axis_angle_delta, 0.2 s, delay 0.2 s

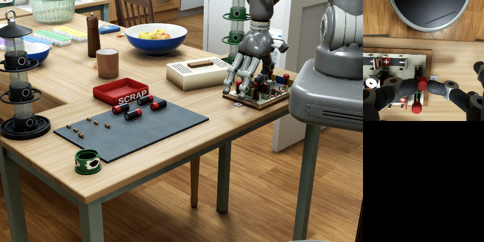R 334 -211 830, 2 5 -100, 40 92 5, 14, tips 0 -21 157, 30 95 176, 0 16 159, -30 95 176. Base. Camera -20 1280 1403, 34 -84 -42, -93 -37 1

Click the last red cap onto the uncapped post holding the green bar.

position: -0.6 -0.7 -0.5; rotation: -0.88 0.47 0.01 0.6; gripper: 0.0; thumb: 0.0 0.8 -0.4; index: 0.0 0.0 0.0; middle: 0.0 -1.3 -0.7; ring: 0.0 0.1 0.0
base: 0.0 0.0 0.0
